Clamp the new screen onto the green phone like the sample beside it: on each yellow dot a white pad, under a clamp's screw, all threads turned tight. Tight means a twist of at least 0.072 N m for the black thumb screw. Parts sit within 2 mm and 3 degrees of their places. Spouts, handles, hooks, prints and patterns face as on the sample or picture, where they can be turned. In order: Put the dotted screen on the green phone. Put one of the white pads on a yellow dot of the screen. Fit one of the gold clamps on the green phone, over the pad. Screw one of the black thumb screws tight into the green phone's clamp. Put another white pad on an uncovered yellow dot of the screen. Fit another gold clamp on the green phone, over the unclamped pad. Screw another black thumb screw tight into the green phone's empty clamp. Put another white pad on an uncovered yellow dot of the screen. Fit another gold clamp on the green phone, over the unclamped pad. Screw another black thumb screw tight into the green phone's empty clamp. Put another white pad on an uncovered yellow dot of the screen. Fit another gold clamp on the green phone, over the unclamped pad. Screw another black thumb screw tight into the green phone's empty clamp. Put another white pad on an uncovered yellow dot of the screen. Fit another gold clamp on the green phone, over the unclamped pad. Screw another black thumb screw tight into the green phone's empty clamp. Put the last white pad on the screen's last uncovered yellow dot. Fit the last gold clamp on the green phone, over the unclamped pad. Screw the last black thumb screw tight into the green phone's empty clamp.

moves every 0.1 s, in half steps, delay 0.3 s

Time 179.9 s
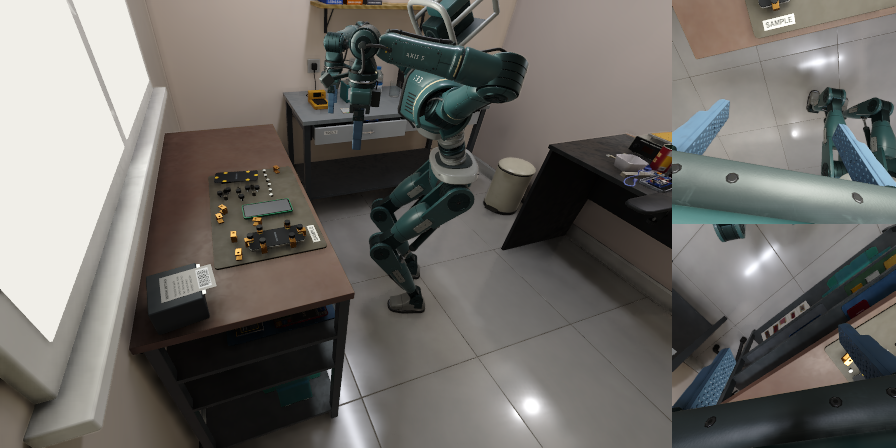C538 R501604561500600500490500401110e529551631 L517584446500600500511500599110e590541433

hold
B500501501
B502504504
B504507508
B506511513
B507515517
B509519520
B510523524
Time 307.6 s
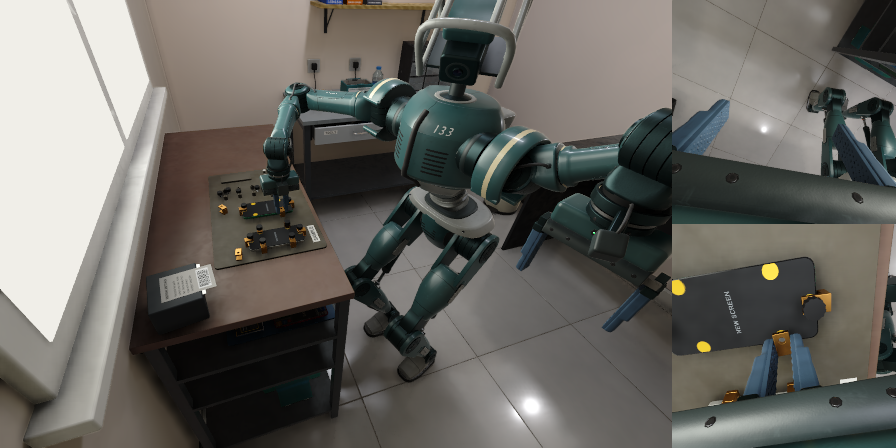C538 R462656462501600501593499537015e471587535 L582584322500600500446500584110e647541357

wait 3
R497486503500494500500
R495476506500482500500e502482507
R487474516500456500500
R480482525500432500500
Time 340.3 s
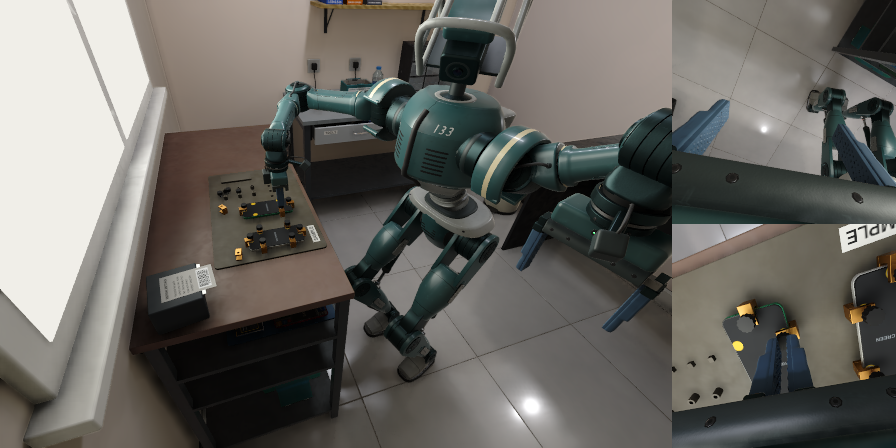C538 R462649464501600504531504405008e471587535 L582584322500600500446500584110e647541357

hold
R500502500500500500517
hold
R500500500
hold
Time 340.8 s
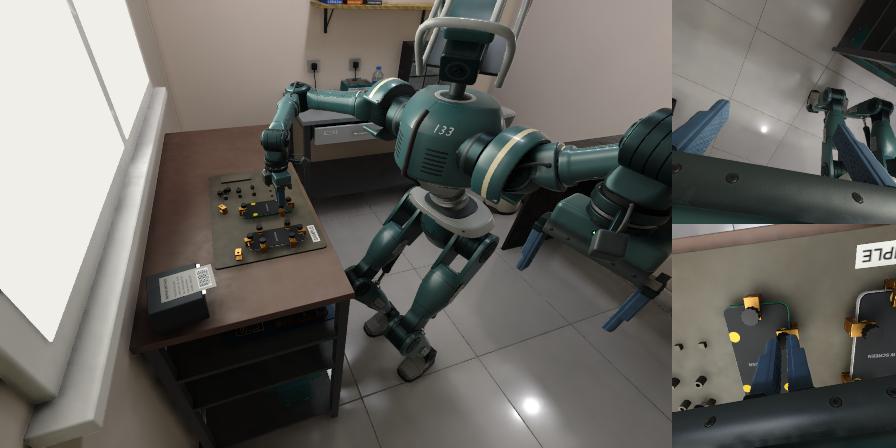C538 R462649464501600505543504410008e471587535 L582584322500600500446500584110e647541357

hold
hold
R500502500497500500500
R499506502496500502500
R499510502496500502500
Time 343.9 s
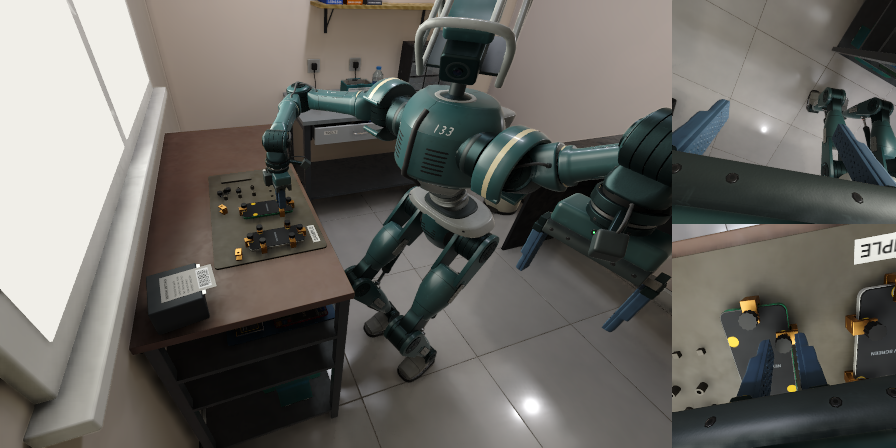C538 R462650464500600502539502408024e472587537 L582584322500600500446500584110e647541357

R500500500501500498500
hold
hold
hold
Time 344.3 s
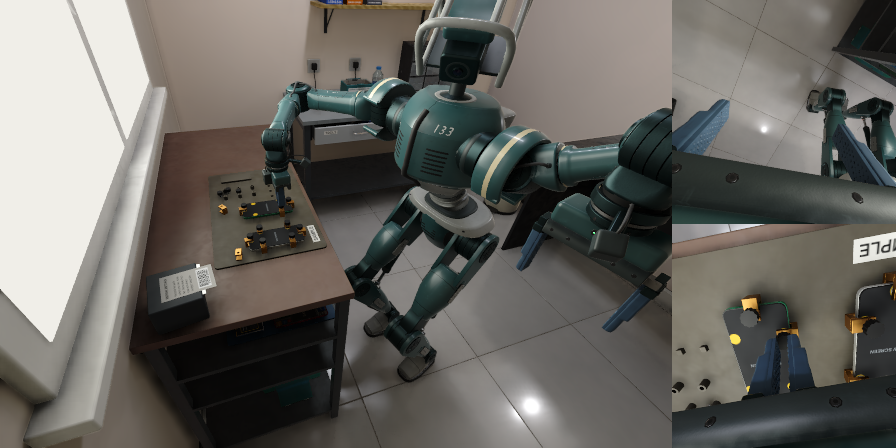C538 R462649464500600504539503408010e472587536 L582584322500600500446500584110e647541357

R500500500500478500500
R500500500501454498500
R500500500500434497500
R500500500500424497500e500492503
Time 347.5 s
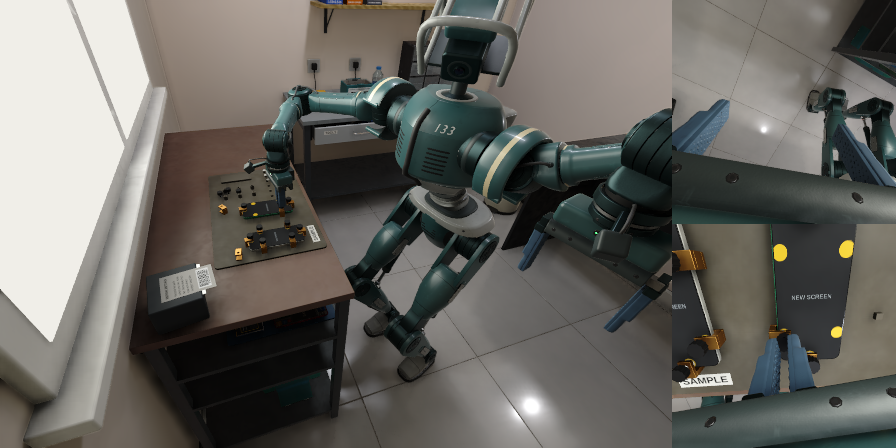C538 R462650464499600502463498593010e473590537 L583584322500600500446499584110e647541357

R502538510504628501500
R502540510506624499500
R502540510504608498500
R502540510504588498500
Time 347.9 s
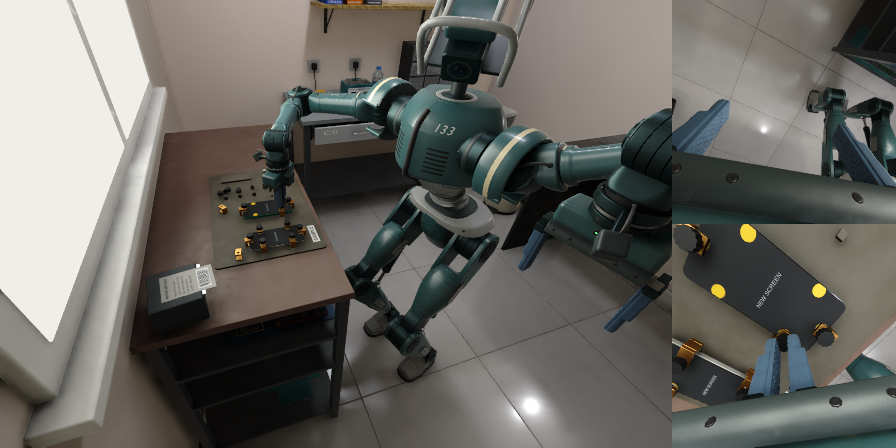C538 R462650464499600502550499587010e473591537 L583584322500600500446499584110e647541357

R502540510503554497500e502504501
Re502504501
hold
hold
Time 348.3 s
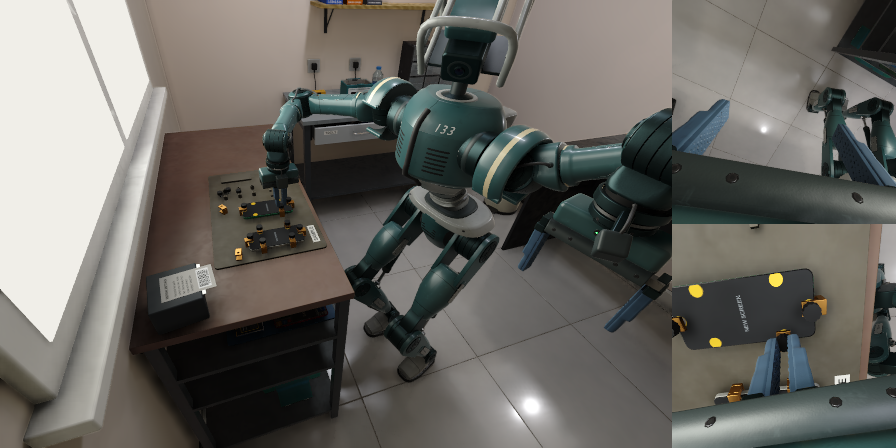C538 R462650464499600502594500535010e473593537 L583584322500600500446499584110e647541357

R502516504
R499496502
R496488507
R492486519
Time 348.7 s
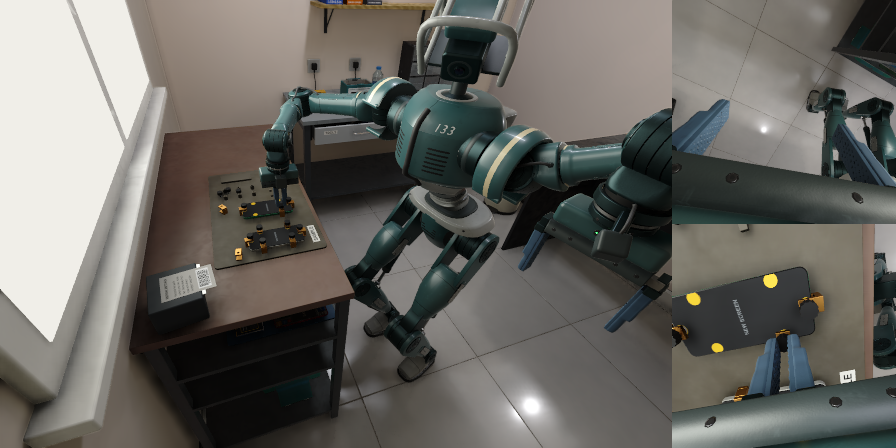C538 R462650464499600502595500531010e473592537 L583584322500600500446500584110e647541357

R481492549
R467498579500500500511
R458500605497500500500
R452500619497498500500
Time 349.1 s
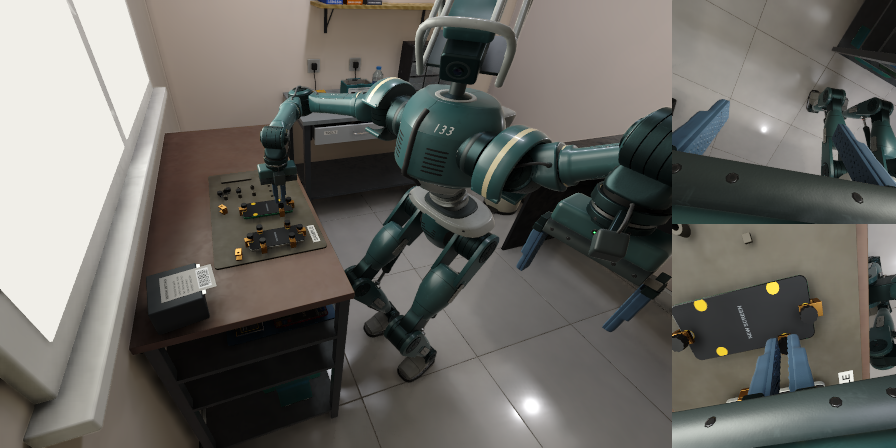C538 R460648467501600504595498531010e473591538 L582584322500600500446500584110e647541357

R450502624499498502500
R450506622499498502500
R454514610
R463522593499500502500
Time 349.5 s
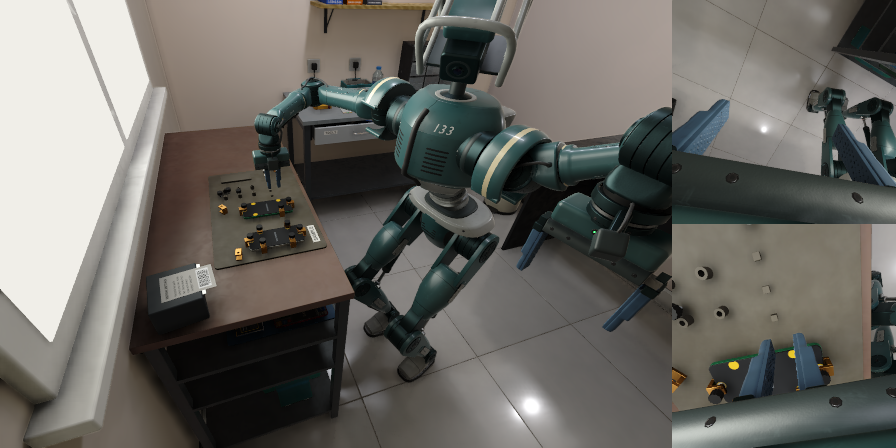C538 R452648490501600502595498532021e483587554 L582584322500600500446500584110e647541357

R475522562
R487518535
R494510513500498500500
hold
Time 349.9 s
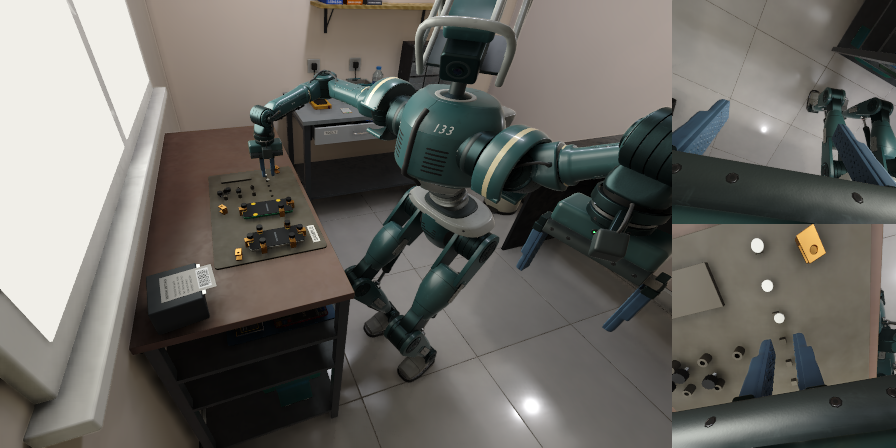C538 R444651512500600501595499532021e494583564 L582584322500600500446500584110e647541357

R501502498500500500500
hold
hold
R500506500
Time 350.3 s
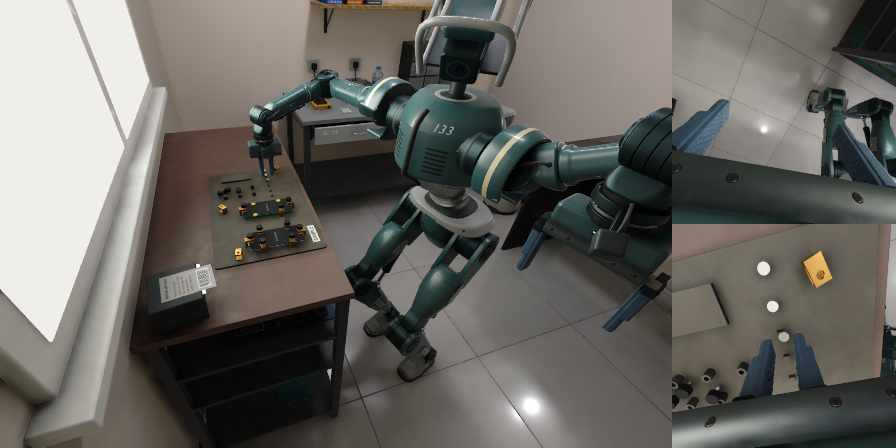C538 R442653515500600501594499533021e495583565 L582584322500600500446500584110e647541357

R500512500
R500516500
R498518499
R498518499
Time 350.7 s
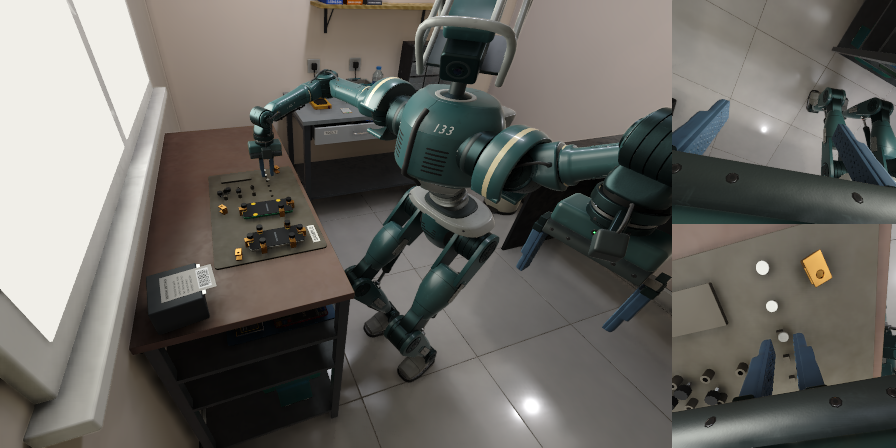C538 R443654515500600501595499533021e495583565 L582584322500600500446500584110e647541357

R500514500
R500508500
R500504500
hold
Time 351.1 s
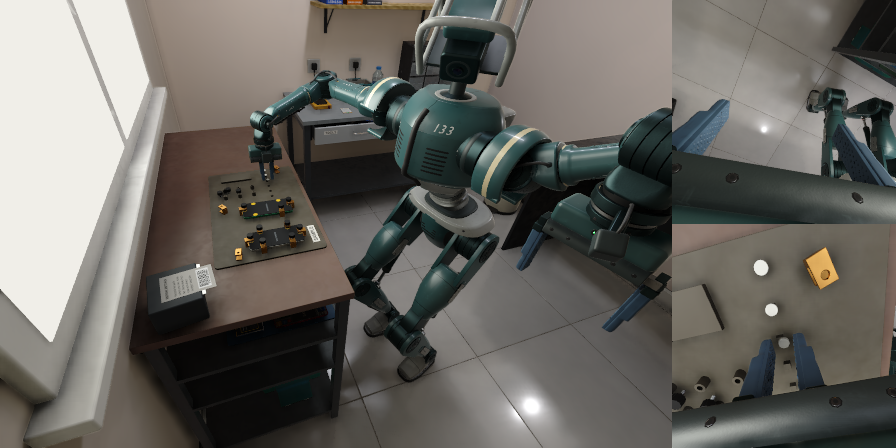C538 R443657515500600501595499533021e495584565 L582584322500600500446500584110e647541357

hold
R500500500500500500488
hold
hold
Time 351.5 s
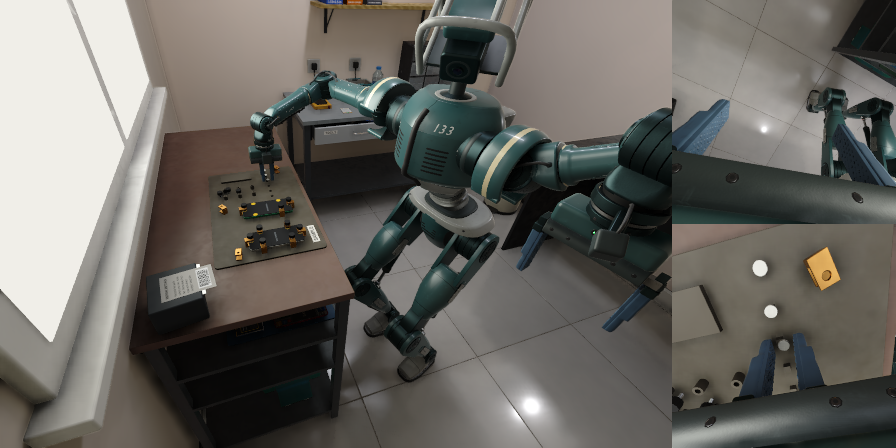C538 R443658515500600501595499533021e495584565 L582584322500600500446500584110e647541357

hold
hold
R500500500500500500497
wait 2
R501492493
R501484483
R500480459
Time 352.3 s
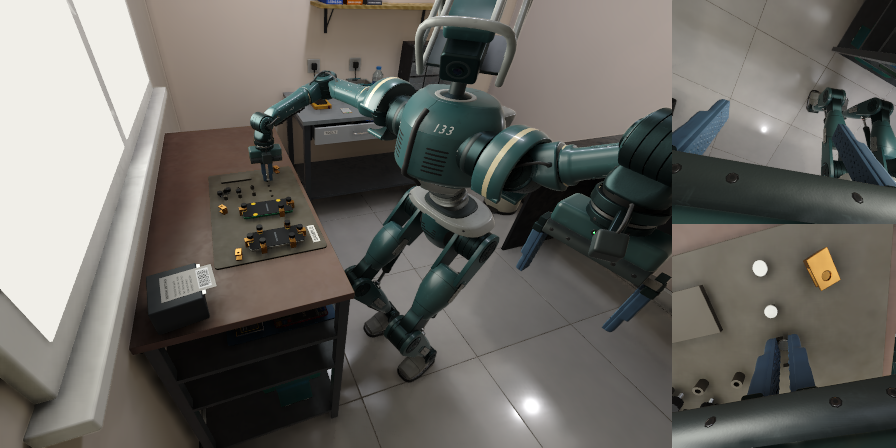C538 R443658515500600501595499533011e495584565 L582584322500600500446500584110e647541357

R500482433
R501490408
R500496392e441520436
R499500383e440520428
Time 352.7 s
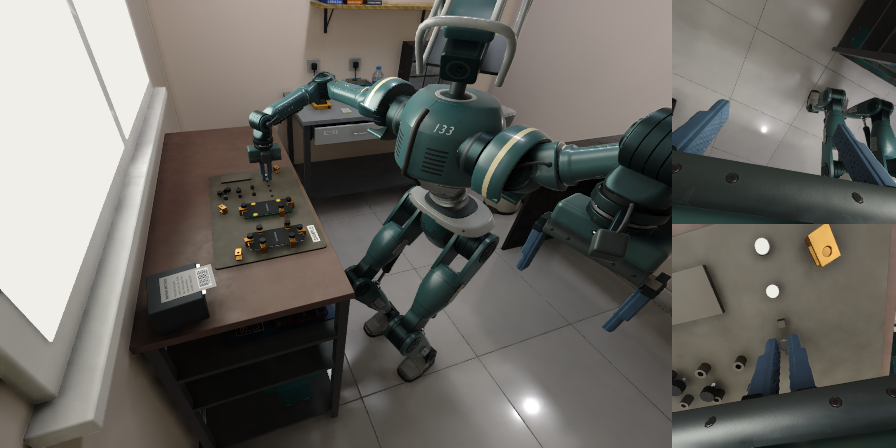C538 R442655509500600501595500533011e493584563 L582584322500600500446500584110e647541357

R499500381e442520419
R502502383e446518412
R501500388
R501500400
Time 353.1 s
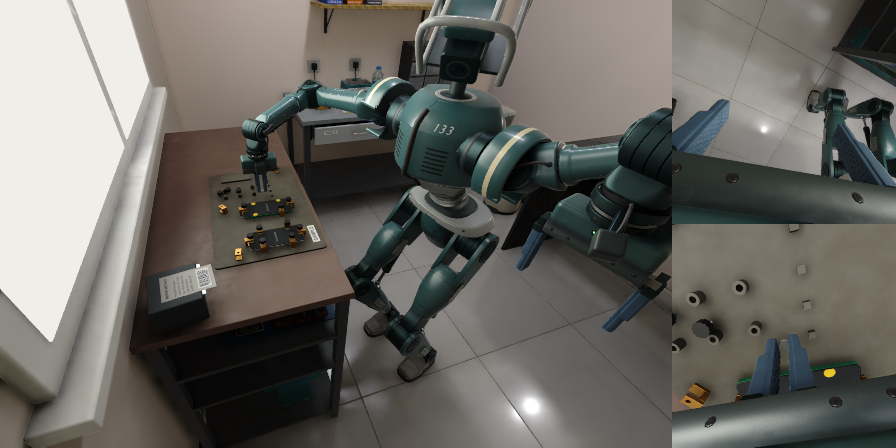C538 R442654486500600501595499532011e481589551 L582584322500600500446500584110e647541357

R500500418
R500500449
R500500474
R499500492
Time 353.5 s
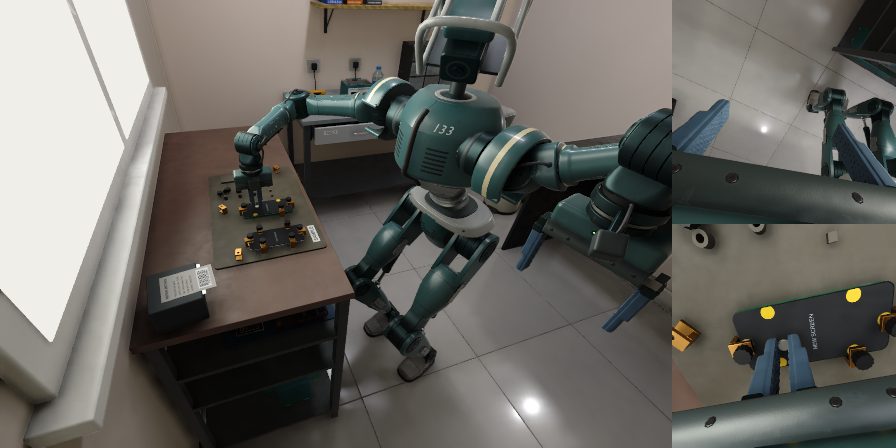C538 R442654463500600501595499532011e471592533 L582584322500600500446500584110e647541357

R500500497
hold
hold
R500504500
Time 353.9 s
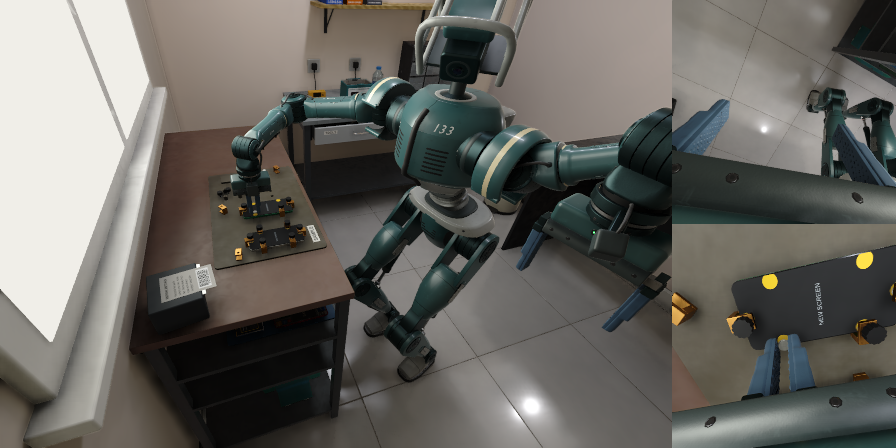C538 R441654458500600501595500532011e469593527 L582584322500600500446500584110e647541357

R500508500
R500510500
R502508501
R502506501
R500504500501500498506
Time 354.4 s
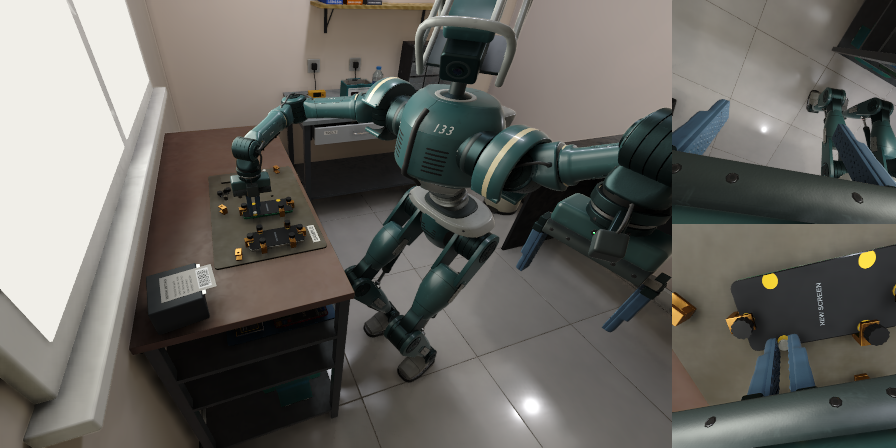C538 R441655458500600501595500532011e469593527 L582584322500600500446500584110e647541357

hold
R500500500500500500500
hold
hold
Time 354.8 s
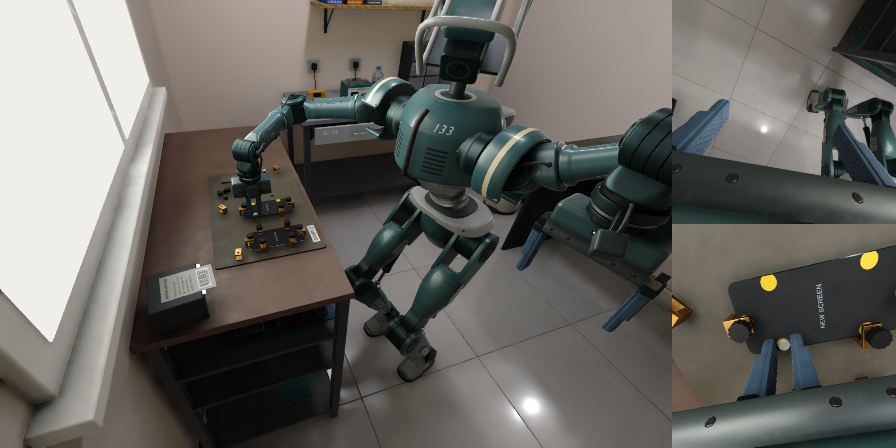C538 R442656458501600501595499532017e469594527 L582584322500600500446500584110e647541357

hold
R497488500
R494474501500498500500
R479456504500486500500
R457448509500474500509
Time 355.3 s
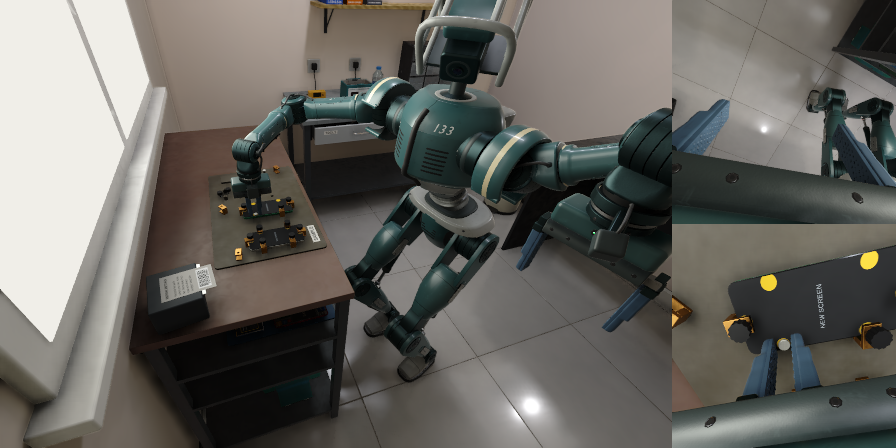C538 R442656458500600501595499532017e469594527 L582584322500600500446500584110e647541357

R427462513500458500500
R409488516500446500500
R408510518500444500500
R418520516499450502500
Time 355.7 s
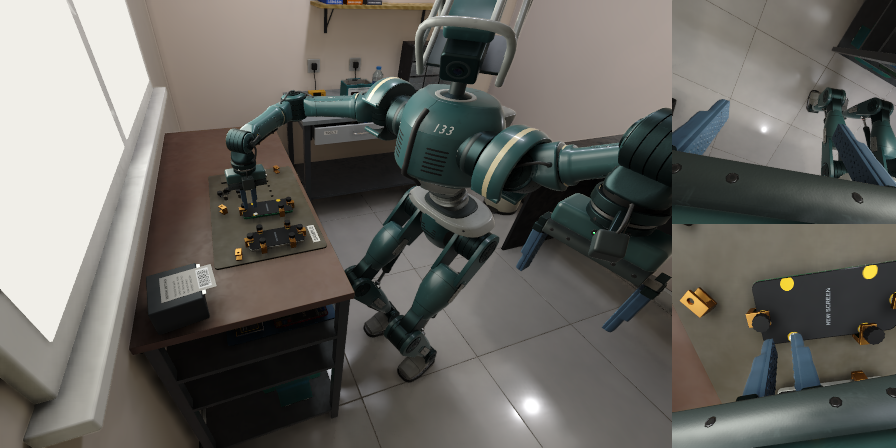C538 R437648459500600501591499541017e468591526 L582584322500600500446500584110e647541357

R444520509499466502500
R471514504500482503500
R489508501502492501500
R497504500
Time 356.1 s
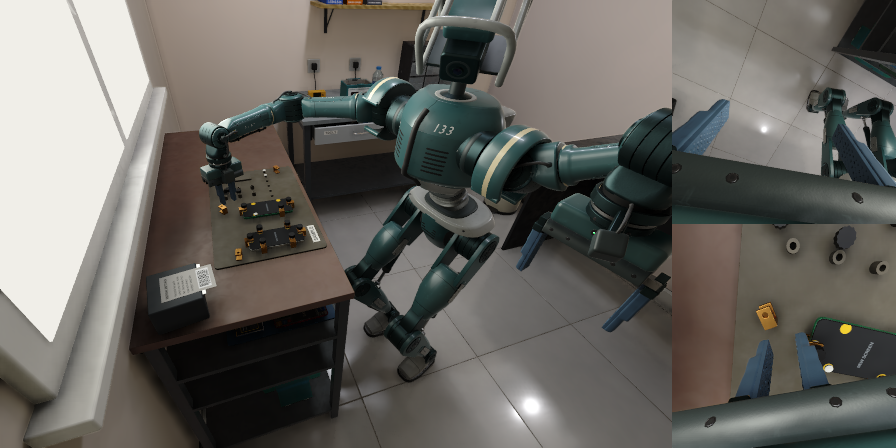C538 R419648463501600501569499572026e466590519 L582584322500600500446500584110e647541357

hold
hold
hold
R500506500
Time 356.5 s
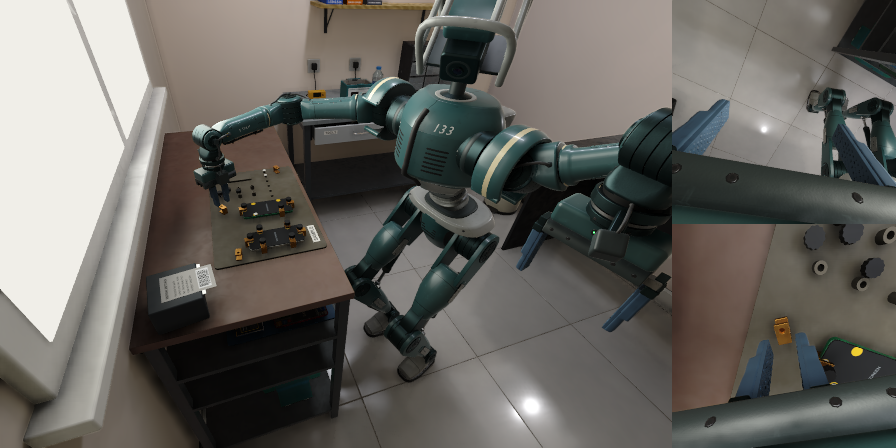C538 R415650463501600501563498578026e466591517 L582584322500600500446500584110e647541357

R500512500
R499518502
R499520502
R500518500
R501514498
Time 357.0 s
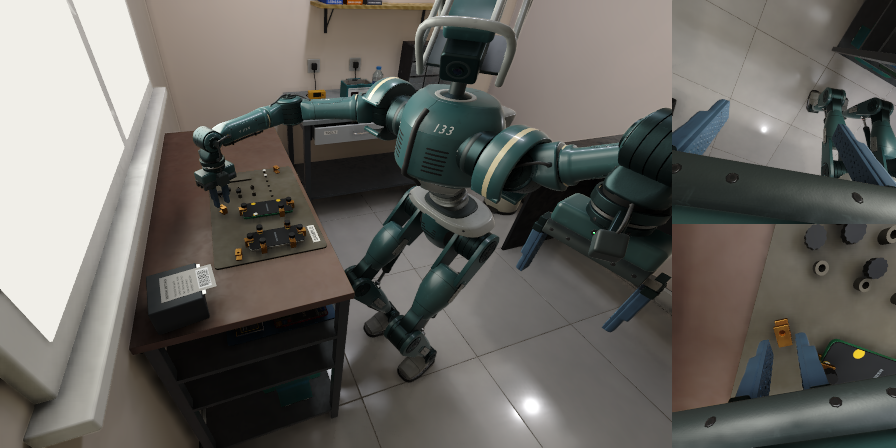C538 R415652464501600501563499578026e466592517 L582584322500600500446500584110e647541357

R500508500
R500504500
R500502500
R500502500499500502484
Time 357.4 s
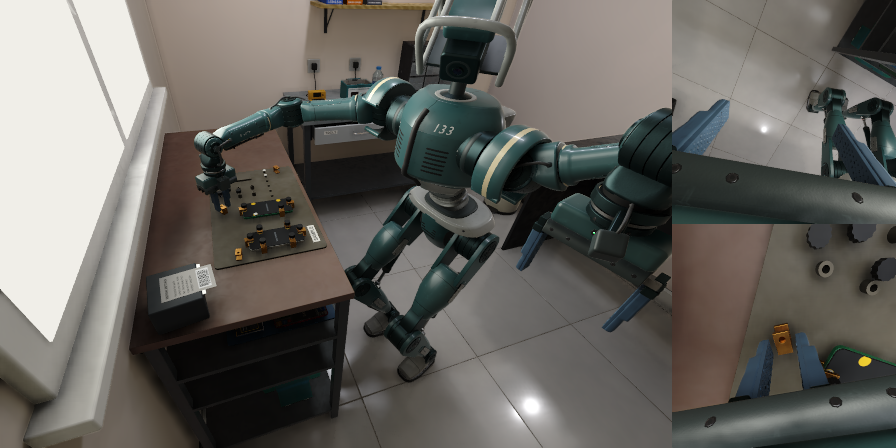C538 R415655464501600501563499578026e466593516 L582584322500600500446500584110e647541357

R500500500
hold
hold
hold
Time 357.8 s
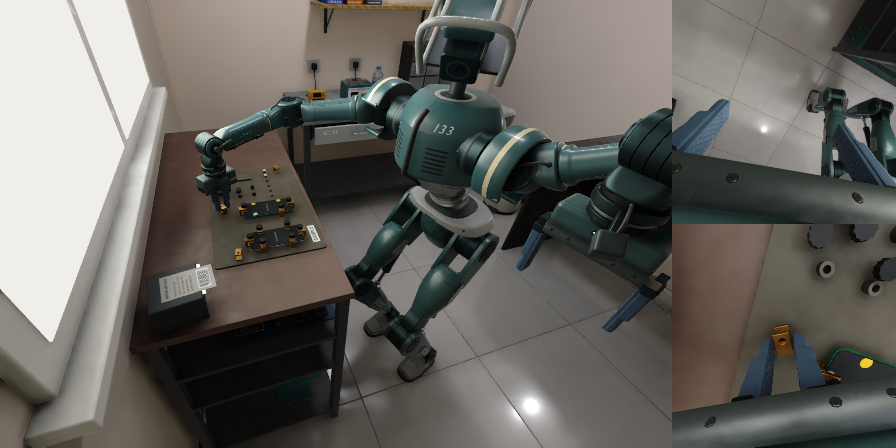C538 R415656464500600501563499578018e466593517 L582584322500600500446500584110e647541357

hold
R507488498500502500500
R515474494500508500500
R538452485500520500500
R564440475501532498500
R587452465501544498500
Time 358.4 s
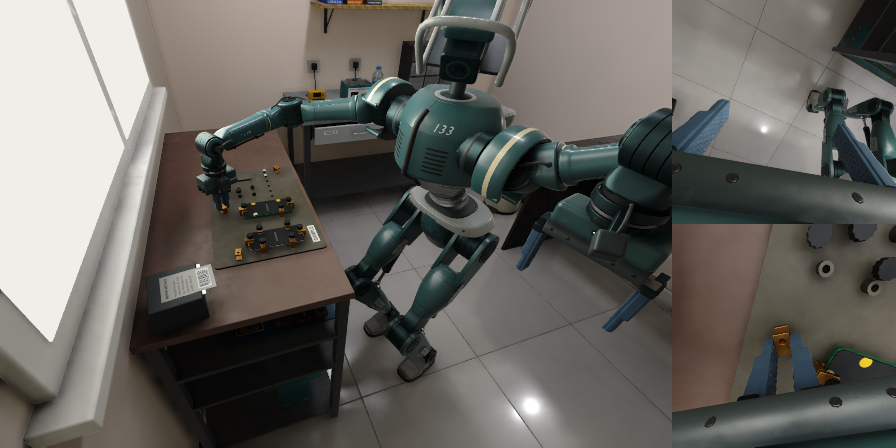C538 R415655463500600501563499577015e466593517 L582584322500600500446500584110e647541357

R601478461501552498500
R593504465501548498500
R575522471500540497500e500506497
R548540479500526497500
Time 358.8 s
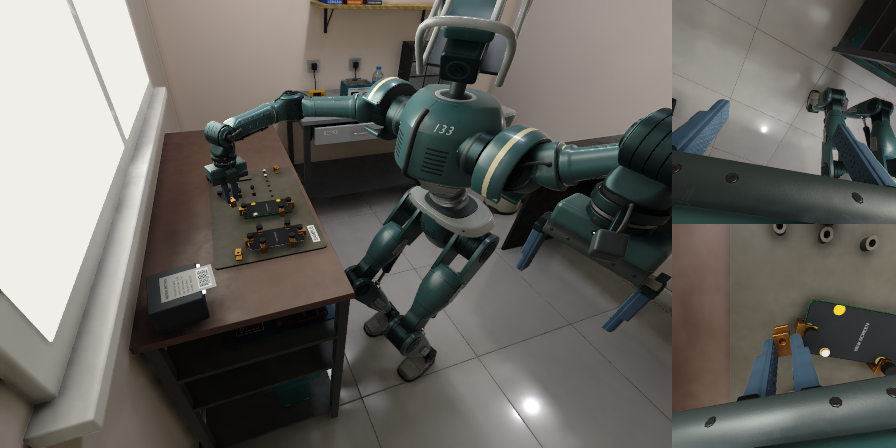C538 R427645458500600501579500562015e467590521 L582584322500600500446500584110e647541357

R523548491500512500500
R508542496500504500500
R501524498
R500510500
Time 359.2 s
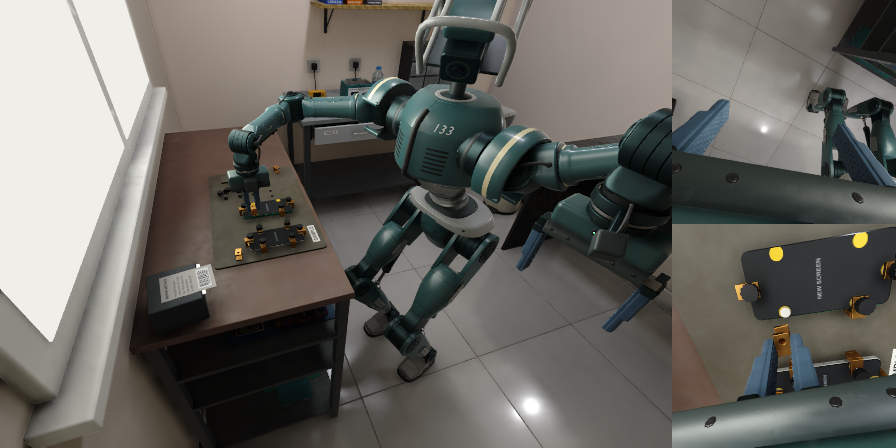C538 R443648452500600501593499537015e467591522 L582584322500600500446500584110e647541357

hold
hold
hold
R499504502
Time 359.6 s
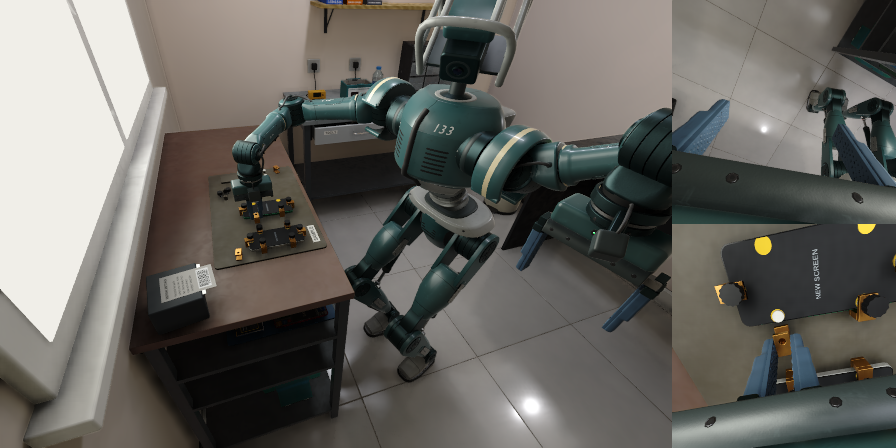C538 R444654451500600501594499535015e467594521 L582584322500600500446500584110e647541357

R497508503
R499508504
R499506504
R499504504
R498502506
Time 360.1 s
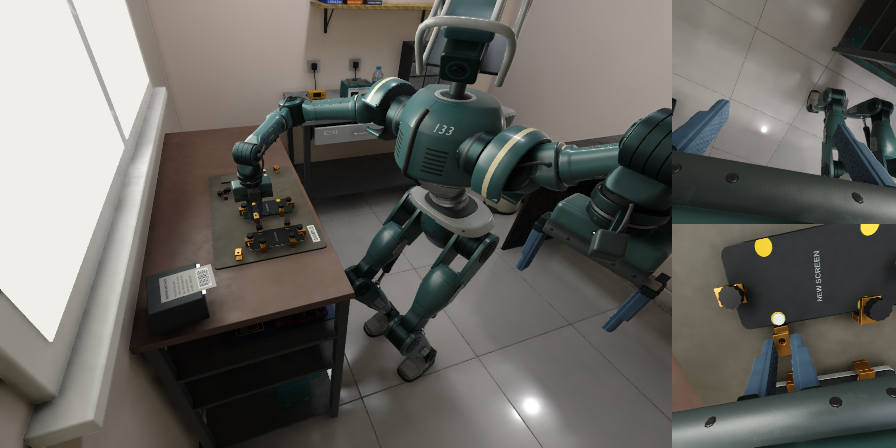C538 R444655452500600501594499535015e467594522 L582584322500600500446500584110e647541357

R497502510
R496502515
R496502515
R494502513500500500500
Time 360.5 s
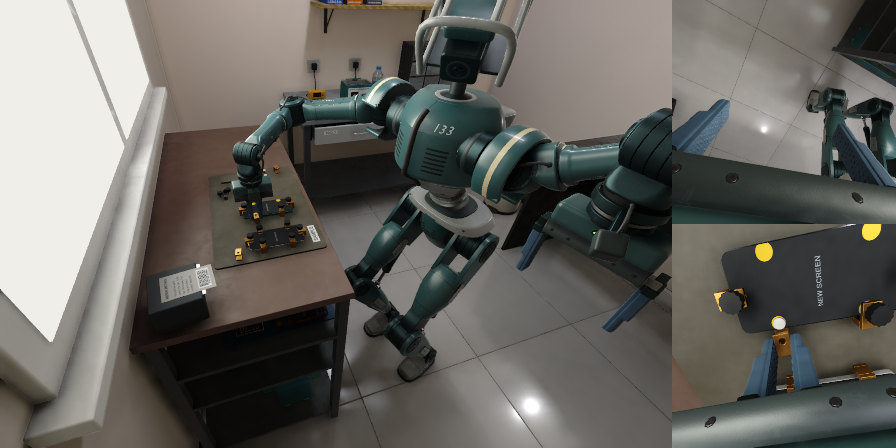C538 R443656453500600501594499535015e468594522 L582584322500600500446500584110e647541357

R496500512
R496500507
R497500503
R499500502500500500510
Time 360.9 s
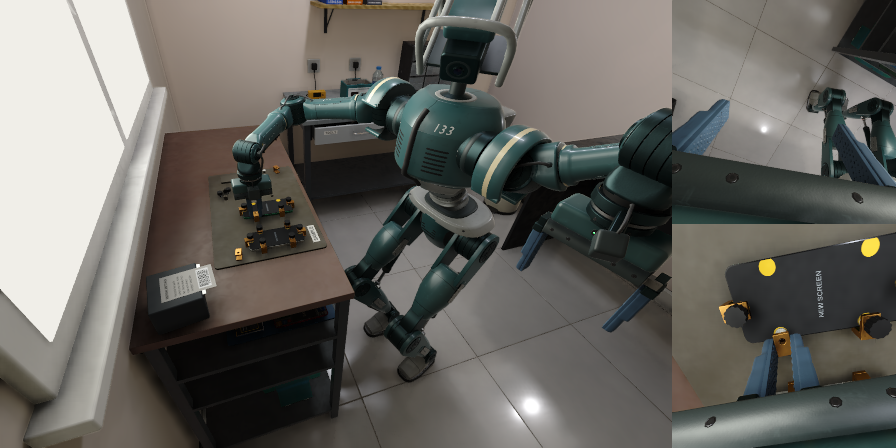C538 R443656456500600501594500535015e468594525 L582584322500600500446500584110e647541357

R500500500500500500507
hold
hold
hold
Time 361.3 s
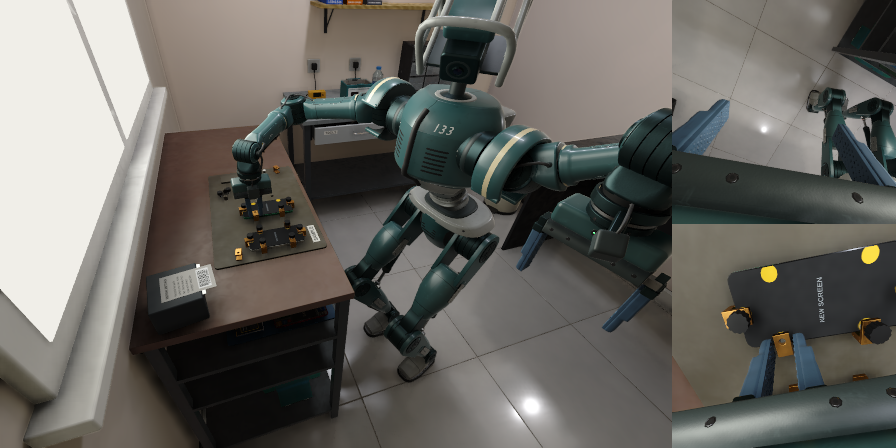C538 R442656457500600501594499535025e468594526 L582584322500600500446500584110e647541357

hold
R499488502500494500500
R495474506500484500500
R491468514500462500500
R487470523500438500500
R480480530500416500500
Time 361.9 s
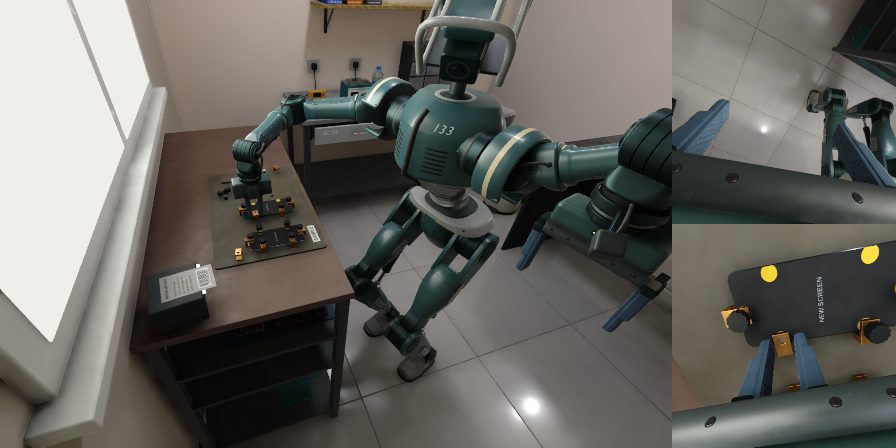C538 R442655456500600501593499537022e468594526 L582584322500600500446500584110e647541357

R477492535500404500505
R475500537500398500500
R475500537500394500500
R475500537500394500500
